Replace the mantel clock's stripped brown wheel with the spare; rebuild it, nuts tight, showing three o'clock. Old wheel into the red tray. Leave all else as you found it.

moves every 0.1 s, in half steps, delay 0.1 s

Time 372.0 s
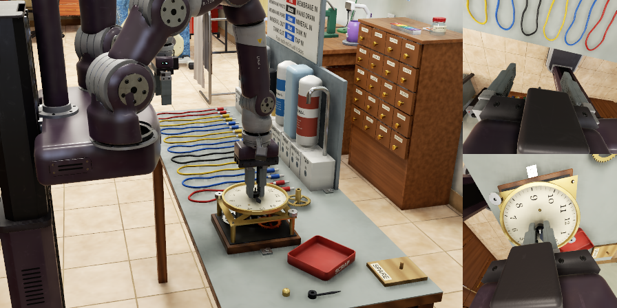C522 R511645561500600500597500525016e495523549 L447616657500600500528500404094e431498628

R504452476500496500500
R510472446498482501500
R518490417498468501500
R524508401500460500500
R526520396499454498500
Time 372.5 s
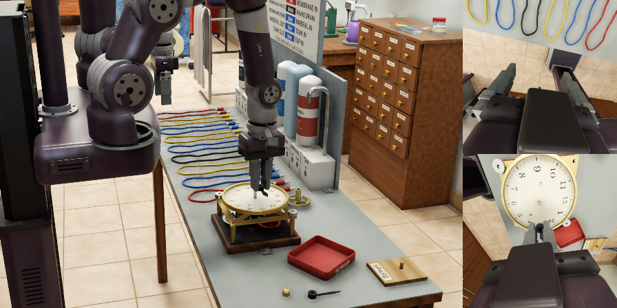C522 R514638548500600501592500540016e493515539 L447616657500600500528500404094e431498628

R525532398499450498500
R522542405499446498500
R520558413499446498500
R517570423499446498500
R515574431499448498500
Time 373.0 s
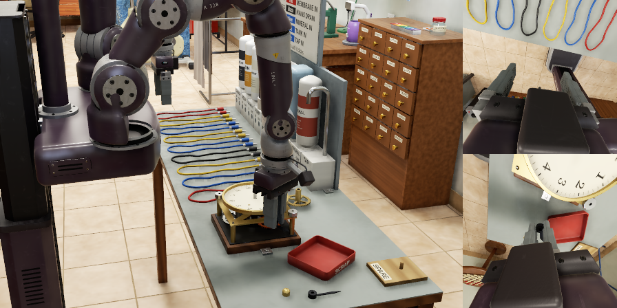C522 R520649524499600501564500577016e504522523 L447616657500600500528500404094e431498628

R513572439498450497500
R510562456499454498500
R504554473499462498500
R501548487501476497500
R500544496501490497500
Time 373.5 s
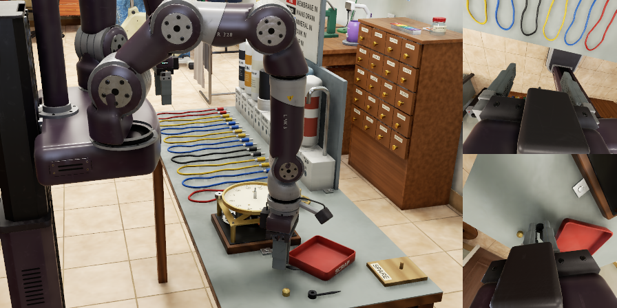C522 R523666512500600500529500596016e513539513 L447616656500600500528500404094e431498628

R500532500
R497520499
R497508499
hold
hold
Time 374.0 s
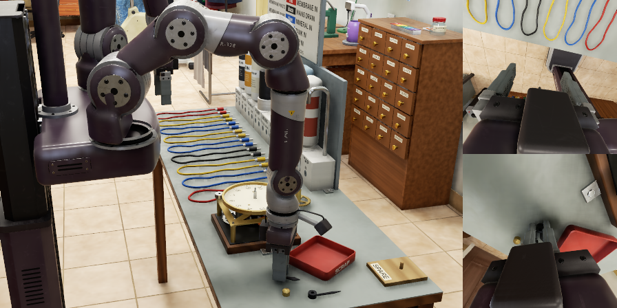C522 R524672512501600500527500596016e515545512 L447616657500600500528500404094e431498628

R497504499
R497502499501500502515
R497502499500500500512
hold
hold
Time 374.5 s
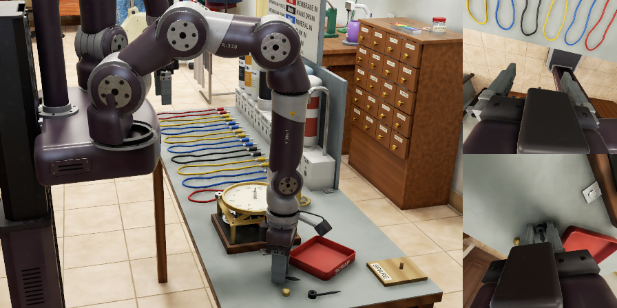C522 R523672512500600500527500596028e515546512 L447616657500600500528500404094e431498628

R499494498
R497476499
R498454504500502500494e499456503 Le499500498
R492438522500514500500
R490432540500530500500
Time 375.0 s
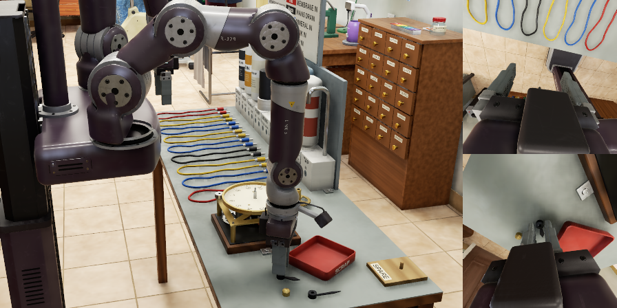C522 R523667512501600500527500596022e514541512 L447616657500600500528500404094e431498628

R484430556500550500500
R481430562501566502500
R481434567501578502500
R481438570499586503500
R480446577499590503500
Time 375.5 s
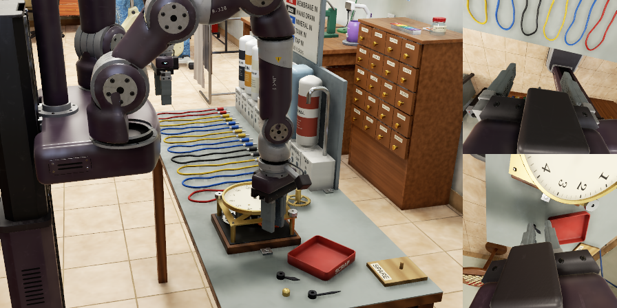C522 R519648528501600500574499567022e507524524 L447616657500600500528500404094e431498628

R479456582501594502500
R477466586501596502500
R475474587501598502500
R475478590500600500500
R476482592500598500500
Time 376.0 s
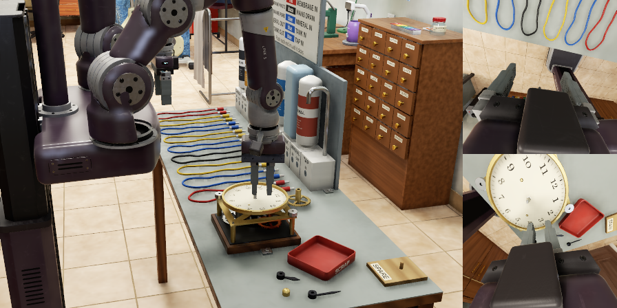C522 R514639550500600500599499488022e497515539 L447616657500600500528500404094e431498628

R475486594503596501500
R473488591503592501500
R476488582503586501500
R481490570503580501500
R485494550503572501500
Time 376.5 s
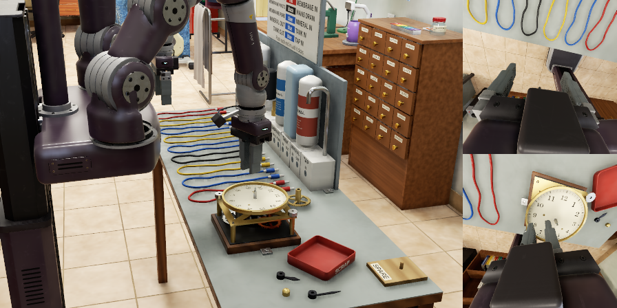C522 R508635573501600499558499418022e488514553 L447616657500600500528500404094e431498628

R490496533503562501500
R494496516503538501500
R498498504
hold
hold
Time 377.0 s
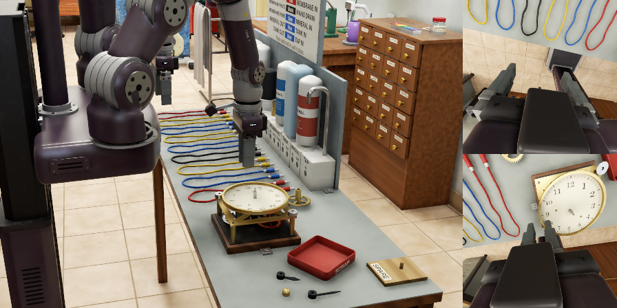C522 R506634579500600500525500403022e485515557 L447616657500600500528500404094e431498628

R498520497500500500500
R498544497
R499556498
R499554498
R499542498
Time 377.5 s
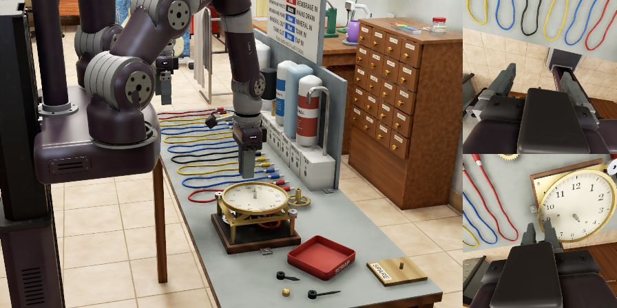C522 R506644579500600500525500403022e488521560 L447616657500600500528500404094e431498628

R498524497
R498510497
R498502497
hold
R501498497500500500478
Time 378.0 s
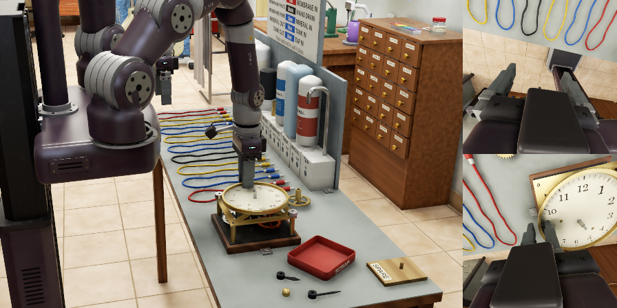C522 R506649579500600500525500403022e490526562 L447616657500600500528500404094e431498628

hold
hold
hold
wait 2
R499474498
R499450498
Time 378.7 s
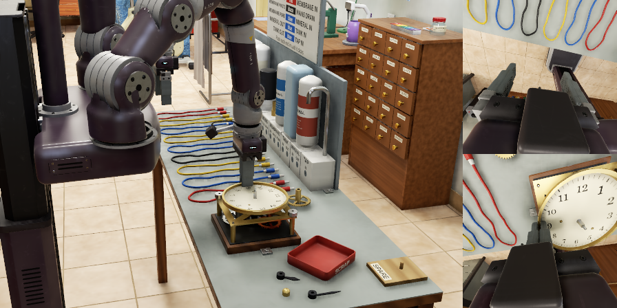C522 R506648579500600500525500403006e490526562 L447616657500600500528500404094e431498628

R503436498
R512438497500496500500
R544456495500480500500
R577482493497462499500
R597512492497444499500
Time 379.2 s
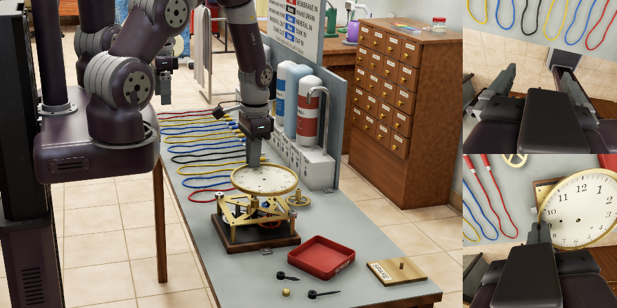C522 R513635579500600501534501406006e488517556 L447616657500600500528500404094e431498628

R602536492499434498500
R593560493501428497500
R580574491501426497500
R564588492499428498500
R551592494500436496500
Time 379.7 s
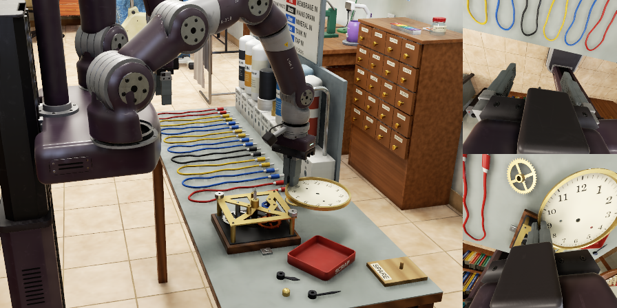C522 R536649577499600501583501444006e503532554 L447616657500600500528500404094e431498628

R530590495500452496500
R517578496501468497500
R505552497
R501532497500496496500
R499520498
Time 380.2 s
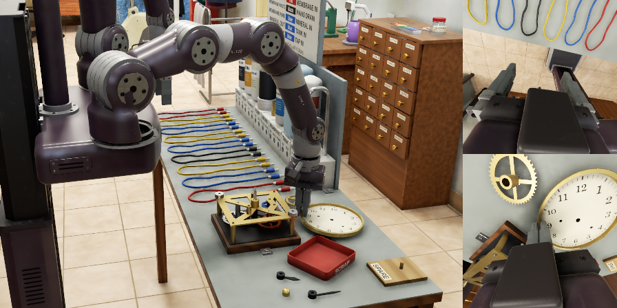C522 R542669577499600500596501473006e510553555 L447616657500600500528500404094e431498628

R498514501
R497508499
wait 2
R499500498
R499498498501500502516
hold
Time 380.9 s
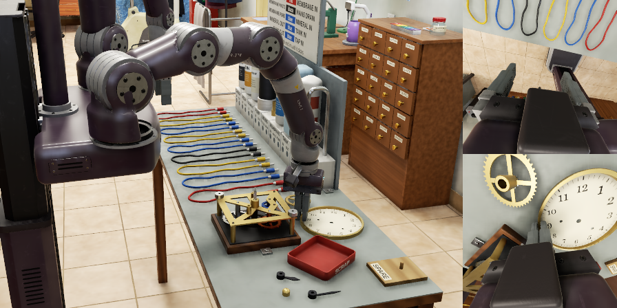C522 R542671577501600500596499473006e510556556 L447616657500600500528500404094e431498628

hold
hold
R498494497
R498476497
R496454498500502500510
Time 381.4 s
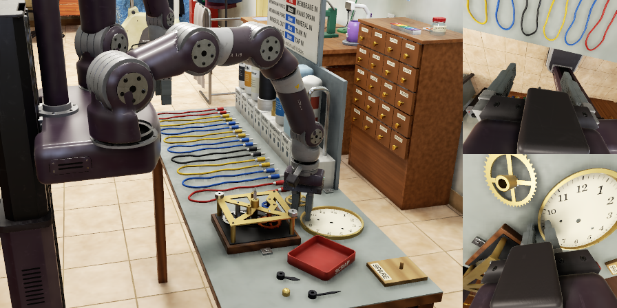C522 R542670577500600500596500473022e510556555 L447616657500600500528500404094e431498628

R493440500500514500500
R487438499500530500500
R483438496500548500500
R481440496498564501500
R473446496498574501500
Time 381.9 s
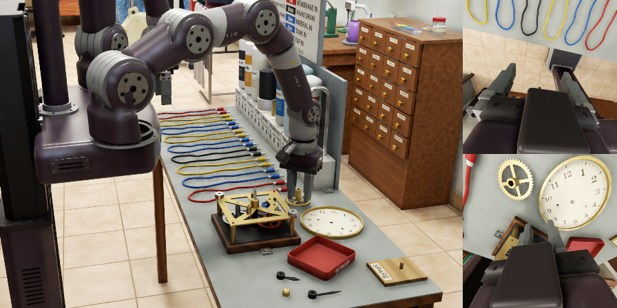C522 R540655577501600501586500449032e507542554 L447616657500600500528500404094e431498628

R463452495500580500500
R452462493500588500500
R445472492501592502500
R441484493501596502500
R439488494501598502500
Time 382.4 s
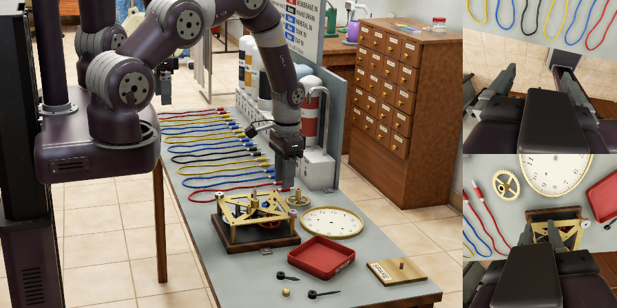C522 R529646575501600500526500403032e500529554 L447616657500600500528500404094e431498628

R438494492499600503500
R440496491498600501500
R438498492500600500500
R438498492500598500500
R438498492501596502500
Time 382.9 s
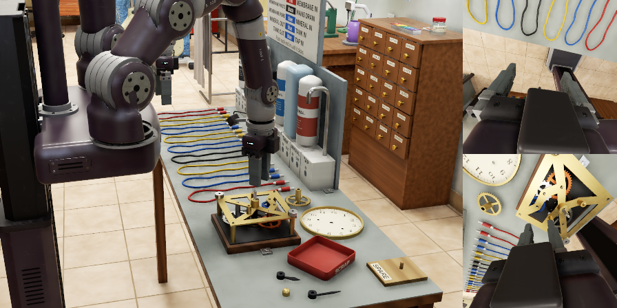C522 R513645574501600500439500421032e493523556 L447616657500600500528500404094e431498628

R440498491501592502500
R438500492500590500500
R438502492500584500500
R440508491500578500500
R444516491500570500500
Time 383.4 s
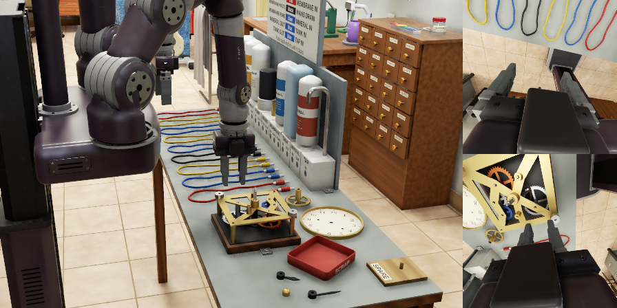C522 R497645573500600500401500489032e486520559 L447616657500600500528500404094e431498628

R461530494501556502500
R479538497501540502500
R492534495500522500500
R498522497500508500468
hold
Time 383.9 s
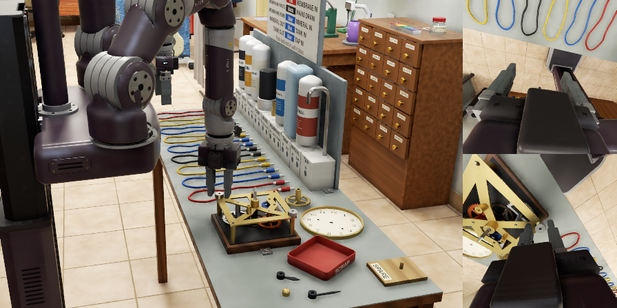C522 R490653572500600500404500527032e484526564 L447616657500600500528500404094e431498628

hold
hold
hold
hold
R499500498502456499500
R499500498502410499500
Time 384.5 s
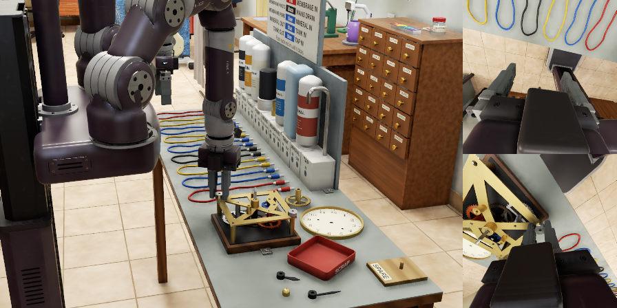C522 R490654572500600500404500527021e484528565 L447616657500600500528500404094e431498628

R499500498500388500500
R499500498500384500500
R501500497500384500500
R501500497500386500500
R501498497500386500500
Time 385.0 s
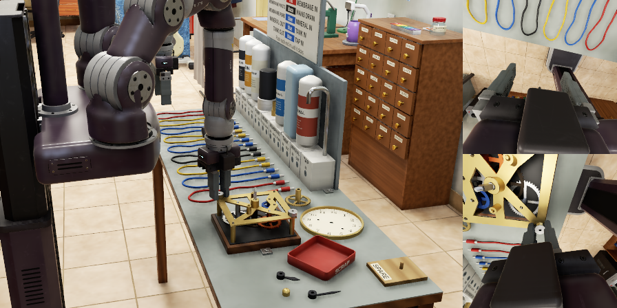C522 R490654572500600500422500437020e484528564 L447616657500600500528500404094e431498628

R501498497500386500500
R501498497500384500500
R501498497500384500500
R499498498500384500500
R499498498500386500500
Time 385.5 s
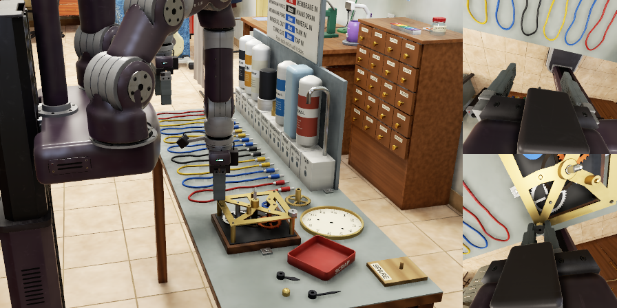C522 R490654572500600500516500401020e484528564 L447616657500600500528500404094e431498628

R499498498500386500500
R499498498500386500500
R499498498500386500500
R499498498500384500500
R499498498500384500500
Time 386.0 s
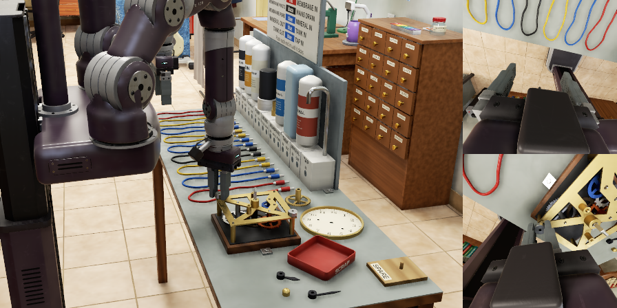C522 R490654572500600500594500465020e484527564 L447616657500600500528500404094e431498628

R499498498500386500500
R499498498500386500500
R499498498500384500500
R499498498500386500500
R499498498500386500500
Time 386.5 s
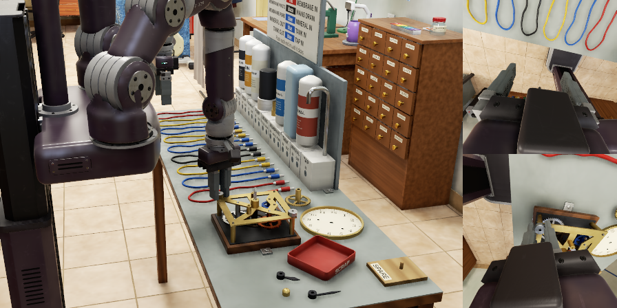C522 R490654572500600500576500565020e484527565 L447616657500600500528500404094e431498628

R499498498500386500500
R498498497501384502500
R498498497501384502500
R498498497500390500500
R498498497500428500500
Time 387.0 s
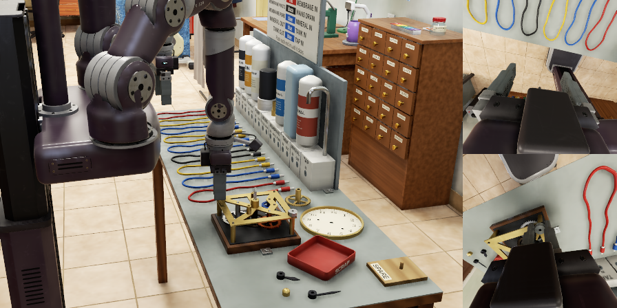C522 R490654572500600500481500598020e484527564 L447616657500600500528500404094e431498628

R498498497500472500500
hold
R498498497500500500500
R498498497500500500515
R498498497500500500508
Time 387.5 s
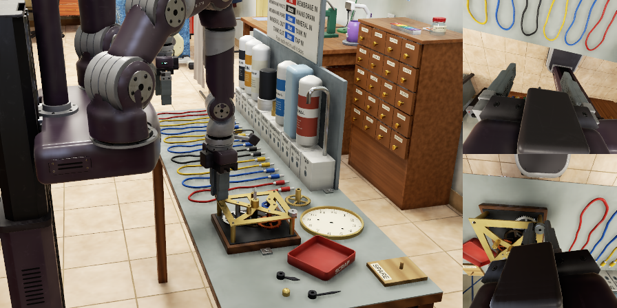C522 R490654572500600500451500587020e484527565 L447616657500600500528500404094e431498628

R498498497500506500500
R499500498500542500500
R499500498500586500500
R499498498500610500500
R499498498500618500500
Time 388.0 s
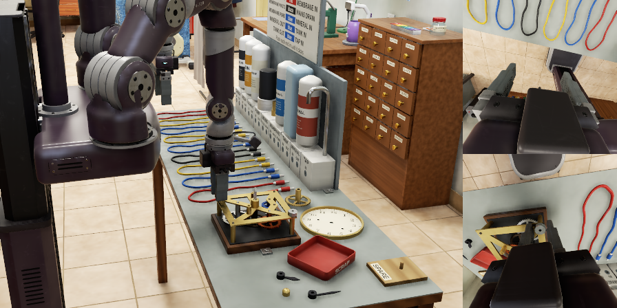C522 R490654572500600500479500598028e484527565 L447616657500600500528500404094e431498628

R499498498499616498500
R499498498499614498500
R499500498500616500500
R499500498500616500500
R501498497500614500500
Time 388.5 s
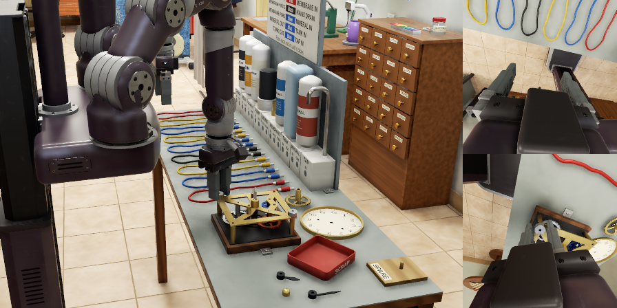C522 R490653572500600500575500566028e484527565 L447616657500600500528500404094e431498628

R499498498500614500500
R498500497500614500500
R498500497500614500500
R499498498500616500500
R499498498500614500500
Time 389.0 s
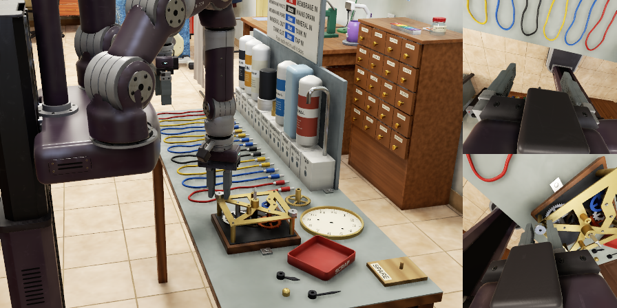C522 R490654572500600500594500467028e484527565 L447616657500600500528500404094e431498628

R501500497500614500500
R502500499500614500500
R499498498500616500500
R499498498502616499500
R499498498502614499500
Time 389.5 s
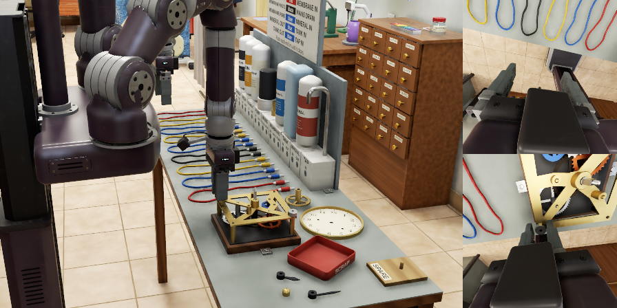C522 R490653572500600500517500402028e485527565 L447616657500600500528500404094e431498628

R498500497500614500500
R498500497500614500500
R501498497500614500500e495502492 Le501500502
R501498497500616500500
R499498498500614500500
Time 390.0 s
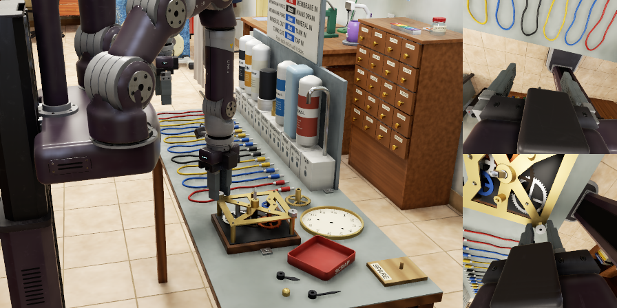C522 R490654572500600500423500437028e484527565 L447616657500600500528500404094e431498628

R499498498500608500500
R499500498500602500472
R499500498499576498500
R502500499501534497500
R502500499502478499500
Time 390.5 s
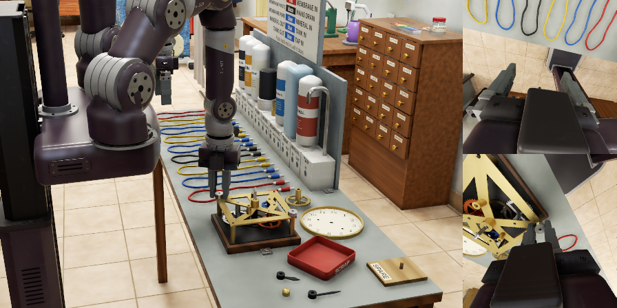C522 R490653572500600500403500524021e484527565 L447616657500600500528500404094e431498628

R501498497500424500500
R501498497500392500500
R501498497500382500500
R502498499500380500500
R502498499501380502500
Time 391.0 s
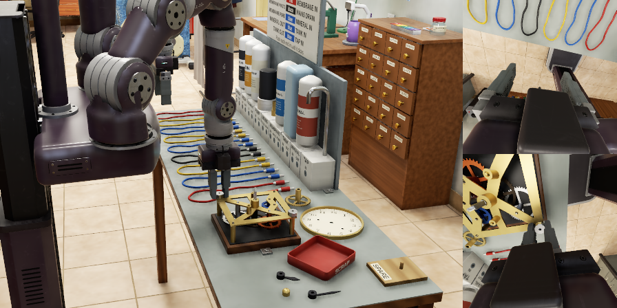C522 R489653572500600500407500463020e484527565 L447616657500600500528500404094e431498628

R502498499501382502500
R502498499500382500500
R503498501500382500500
R503498501500380500500
R503498501500380500500
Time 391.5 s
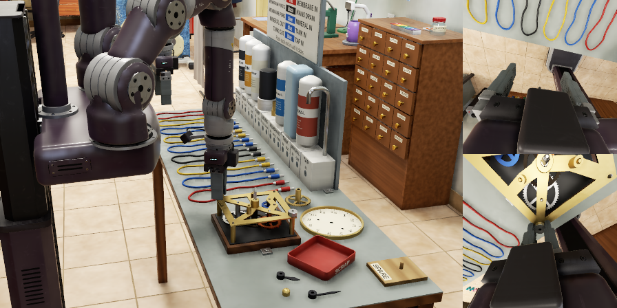C522 R489653572500600500476500403020e484527565 L447616657500600500528500404094e431498628

R503498501500378500500
R504498502500380500500
R504498502503382501500
R502498503503382501500
R502498503502382499500
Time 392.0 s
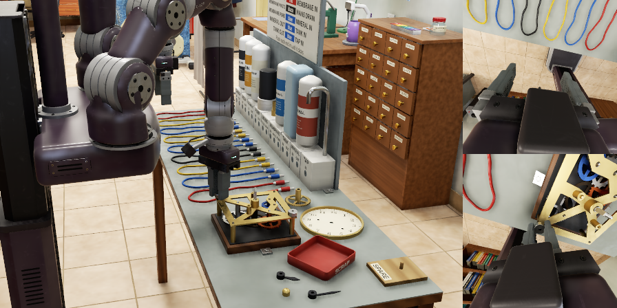C522 R490653572500600500580500440020e484527565 L447616657500600500528500404094e431498628

R502498503502380499500
R500498504503380501500
R499498503503382501500
R499498503503382501500
R499498503501380502500
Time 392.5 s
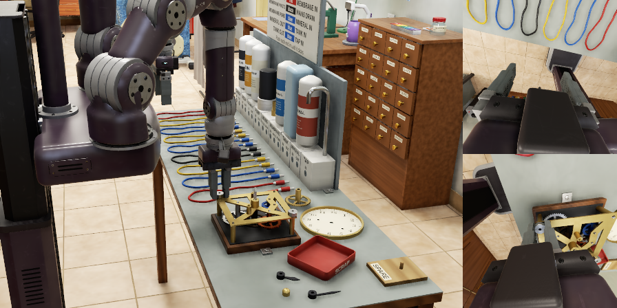C522 R490653572500600500592500540020e484527565 L447616657500600500528500404094e431498628

R498498504501380502500
R497498502503380501500
R497498502503382501500
R497498502501382502500
R497498499501380502500
